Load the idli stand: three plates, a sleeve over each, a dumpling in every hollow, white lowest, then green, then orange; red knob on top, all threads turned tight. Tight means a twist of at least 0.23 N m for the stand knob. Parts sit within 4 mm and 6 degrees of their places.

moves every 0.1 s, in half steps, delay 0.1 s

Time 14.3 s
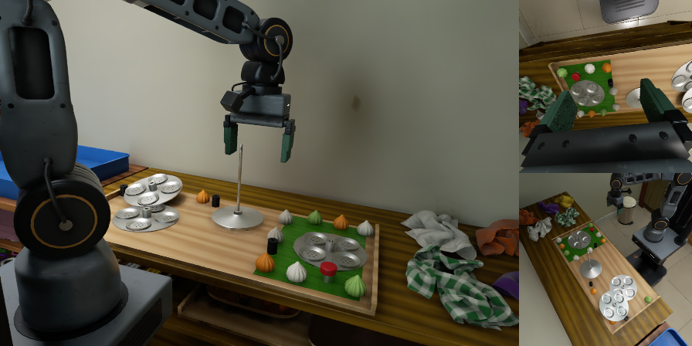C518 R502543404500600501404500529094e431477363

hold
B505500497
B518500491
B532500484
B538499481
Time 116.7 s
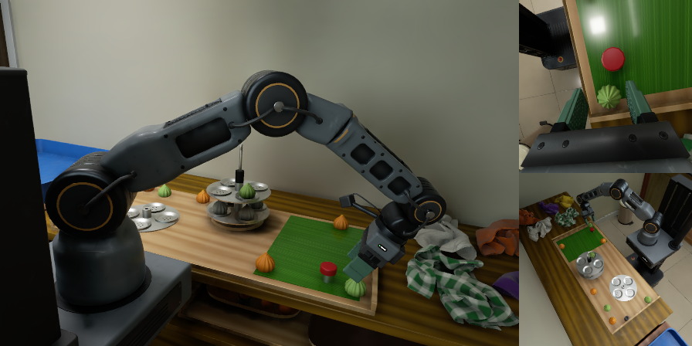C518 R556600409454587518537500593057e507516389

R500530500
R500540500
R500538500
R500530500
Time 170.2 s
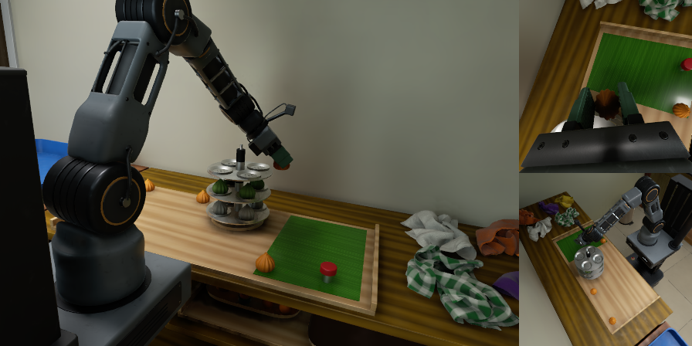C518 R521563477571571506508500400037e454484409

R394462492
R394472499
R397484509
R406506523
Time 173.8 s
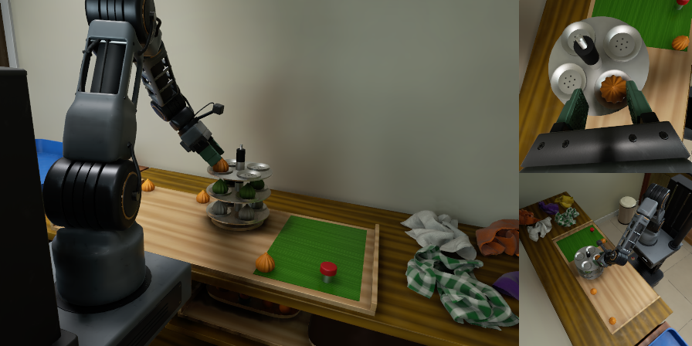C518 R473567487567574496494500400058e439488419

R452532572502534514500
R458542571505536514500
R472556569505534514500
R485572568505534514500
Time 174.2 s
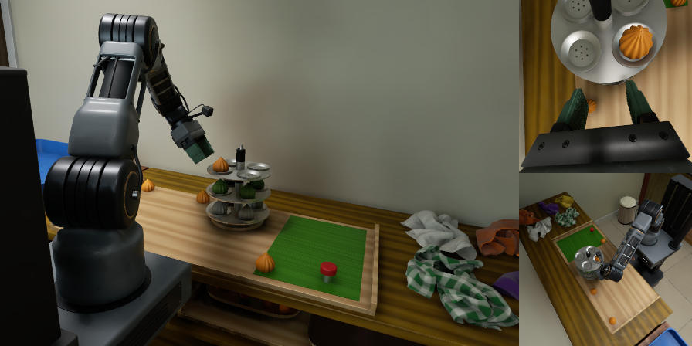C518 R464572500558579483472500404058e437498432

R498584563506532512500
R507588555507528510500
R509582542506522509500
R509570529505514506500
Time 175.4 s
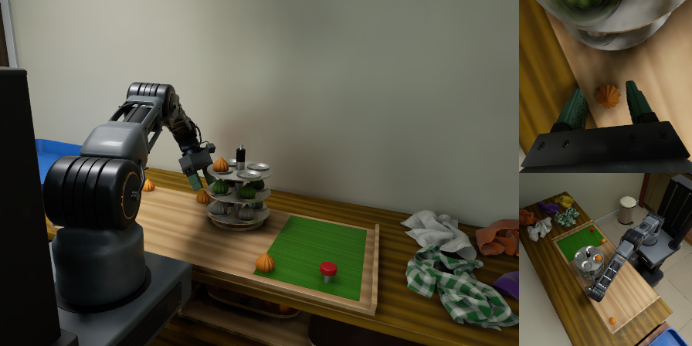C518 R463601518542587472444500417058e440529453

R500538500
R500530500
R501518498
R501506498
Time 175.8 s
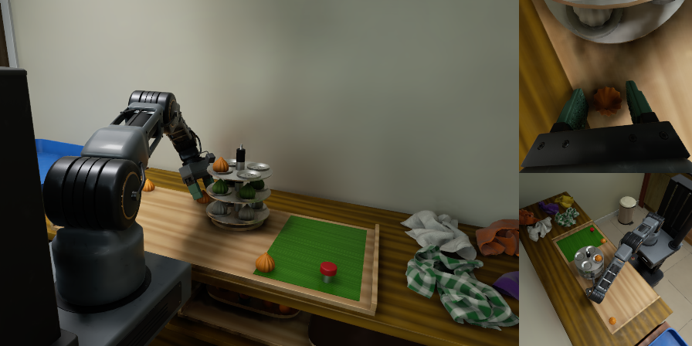C518 R463609518542587472444500417058e440534454

R500502500
hold
hold
R500500500500500500478
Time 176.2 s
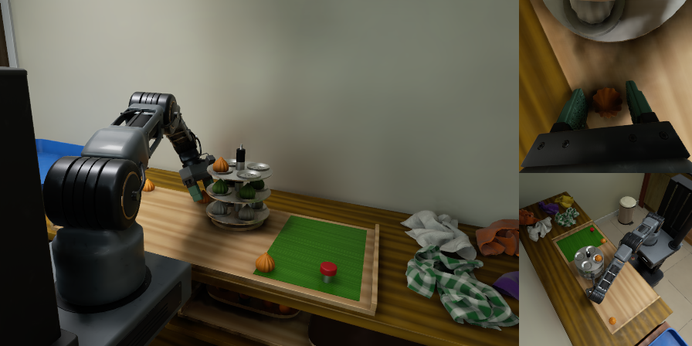C518 R463610518542587472444500417058e441534454

hold
hold
hold
hold
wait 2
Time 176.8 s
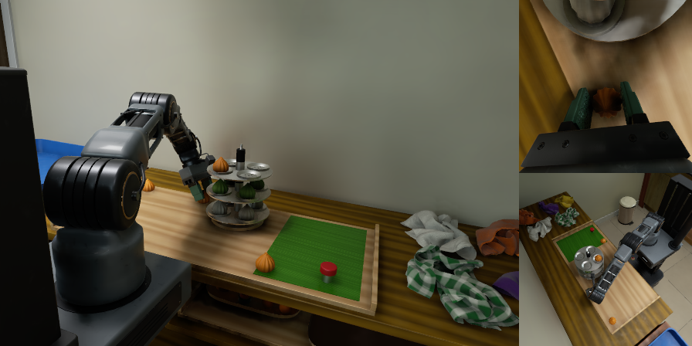C518 R463610518542587472444500417041e441534454

hold
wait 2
R501488498
R501476498
R503454500
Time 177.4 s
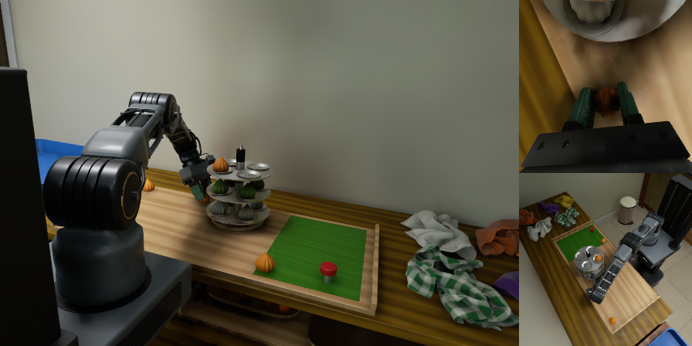C518 R463610518542587472444500417037e441534454

R506434499500502500500
R512414497500504500500
R519402494500508500500
R526396495500510500500
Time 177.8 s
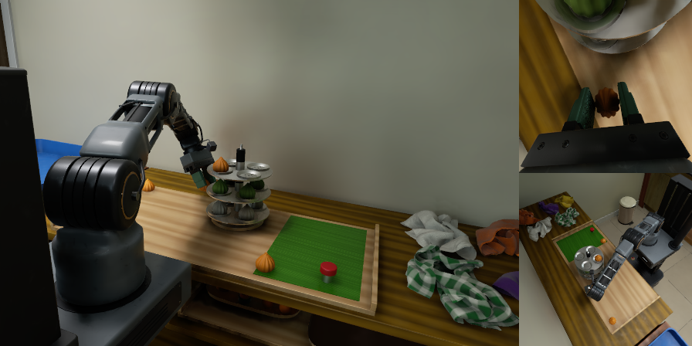C518 R465597518541587472443500418037e441527452

R530396492500510500500
R535398486500512500500
R538402478500512500500
R549418464500512500500
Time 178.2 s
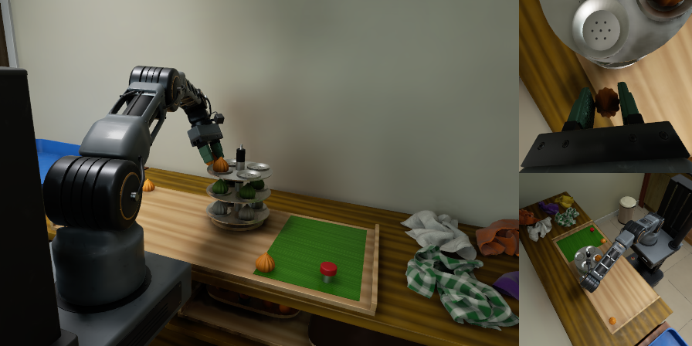C518 R471575516539587469437500422037e444518448

R557434450500512500500
R555460441498510499500
R547486446498508499500
R533516462500506500500
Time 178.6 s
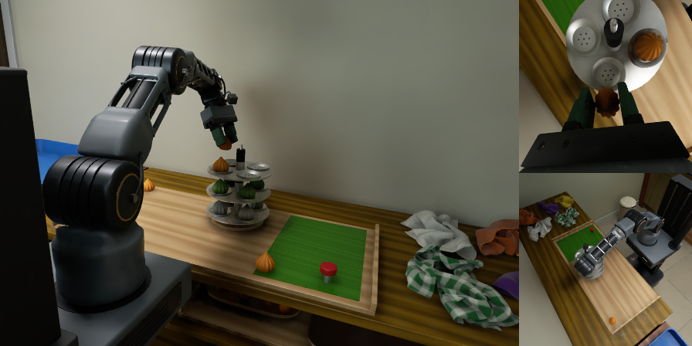C518 R482561506536587466431500428037e449508440

R522536477
R510538490
R504528495
hold
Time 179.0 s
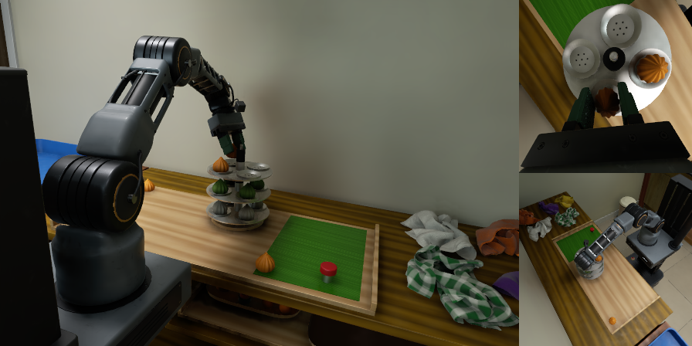C518 R487566500535587465429500429037e452504437

R500504500
hold
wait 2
R498504499
R497510500
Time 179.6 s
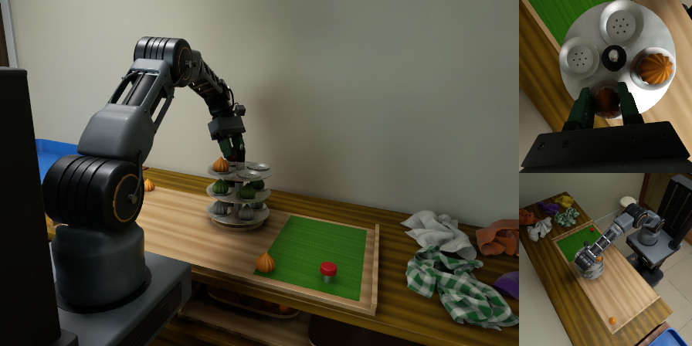C518 R487568500535587465429500429037e452505437

R497514500
R500512500
R501506498
hold
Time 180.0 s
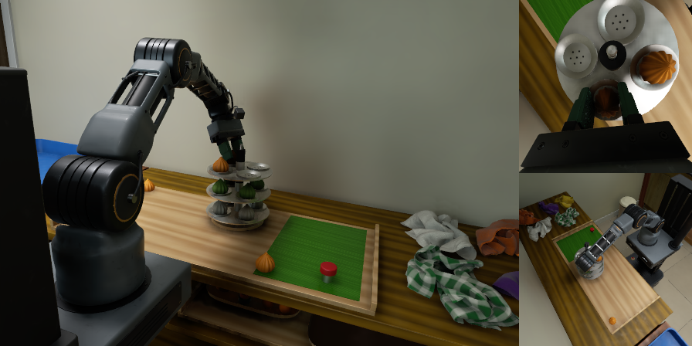C518 R487570500535587465429500429037e452505438

R500500500
hold
R500500500500500500521
hold
R500500500
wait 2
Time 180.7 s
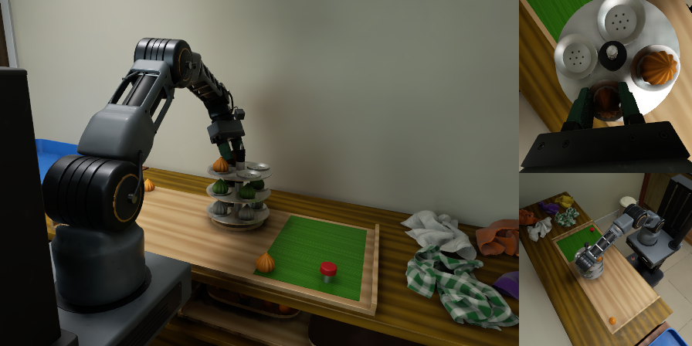C518 R487571500535587465429500429047e452505438

hold
hold
hold
R491496506500502500500
R478492513500504503500
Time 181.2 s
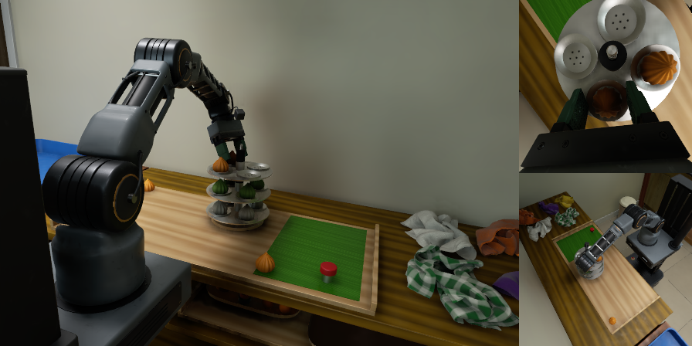C518 R487571500535587465429500430058e452505438

R460486528505506506500
R443486537510508507500
R424500546513510509500
R412520549513512512500
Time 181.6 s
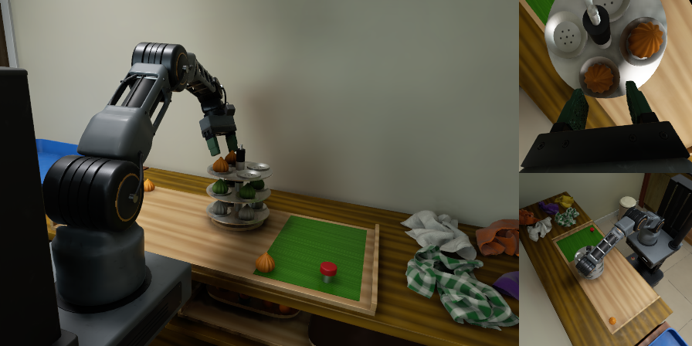C518 R477568506530590468426501433058e449507440

R406536547515512513500
R402546542515512513500
R403548541516512512500
R401548544516512512500
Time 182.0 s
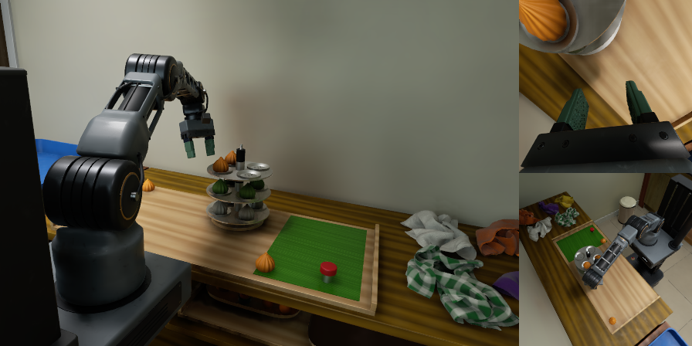C518 R457576516519595475420500440058e443513445

R401546544516512512500
R401546544516512512500
R401546544517512510500
R404546543517512510500
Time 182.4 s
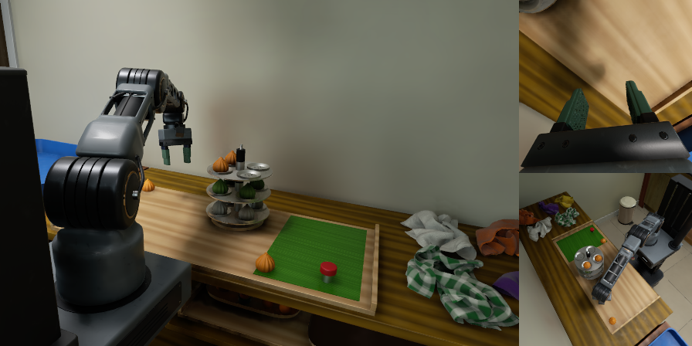C518 R436585525509598485415500447058e436521449

R404548543517512510500
R408548541517510510500
R425548534515508506500
R444546526511506505500
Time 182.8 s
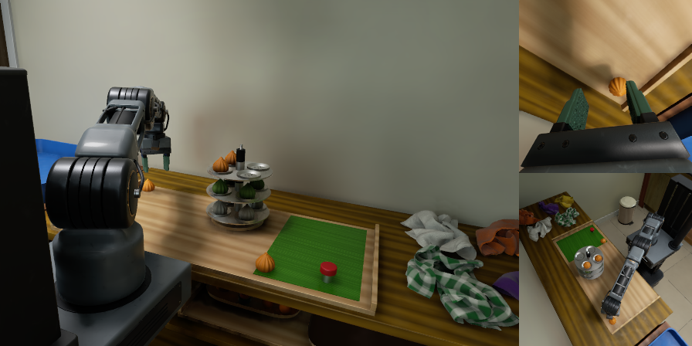C518 R416595534502600496411500454058e428532453

R468538516508504503500
R487528508
R499514502
hold
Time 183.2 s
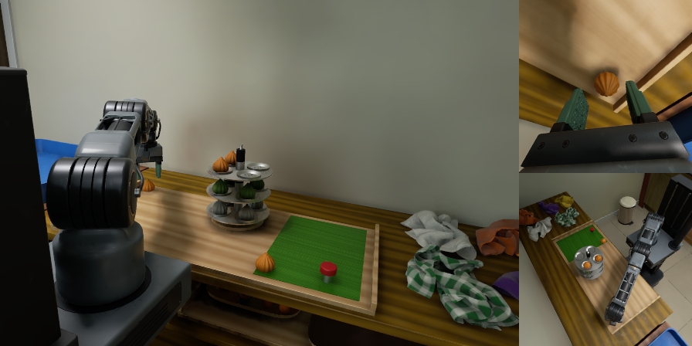C518 R410603537500600500410500457058e425540454

hold
hold
R499514502
R499530502
R497542500
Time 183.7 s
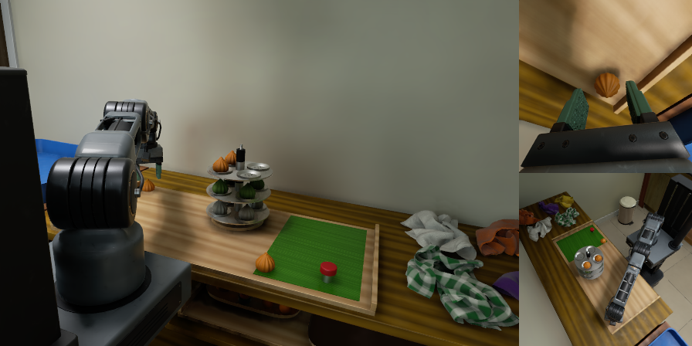C518 R410604537500600500410500457058e425541455

R500538500
R500528500
R500518500
hold
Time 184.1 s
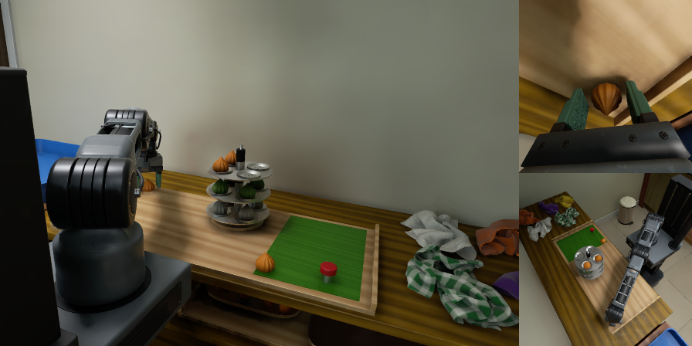C518 R410611537500600500410500457058e425546455

hold
hold
R500500500500500500478
hold
hold
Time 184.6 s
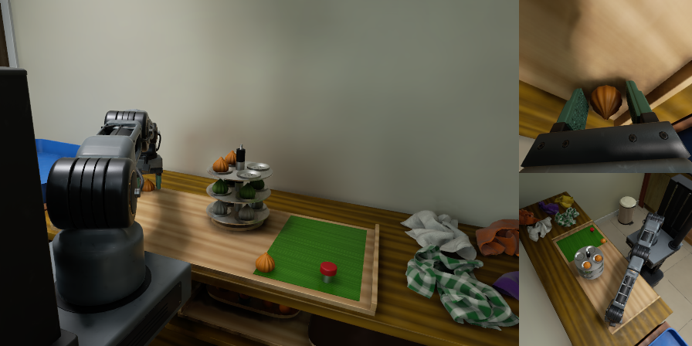C518 R410613537500600500410500457058e424546455

hold
hold
hold
hold
